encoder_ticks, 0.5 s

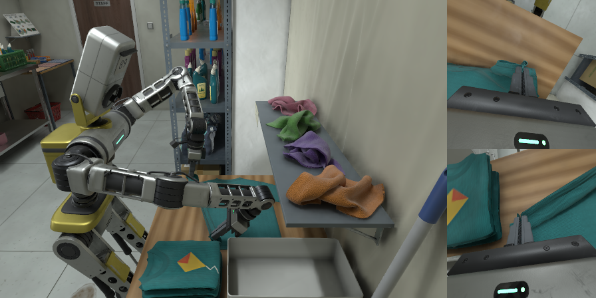R joints 87 16 -115 42 -54 112 -155, 453 -192 868, -71 0 -71, 0 100 0, 3. L joints 122 28 -125 115 -60 65 -103, 343 98 928, -17 -2 -99, -13 99 0, 3. Torso joints 372. Base. Camera 497 -945 1559, -2 89 -45, 100 2 -1
3041,2228,740,2525,1433,3328,281,3,3432,2364,630,3355,1369,2788,873,3,372,0,0,2048

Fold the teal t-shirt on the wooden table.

3041,2227,740,2524,1432,3328,280,3,3364,2311,671,3109,1458,2955,608,0,371,0,0,2048
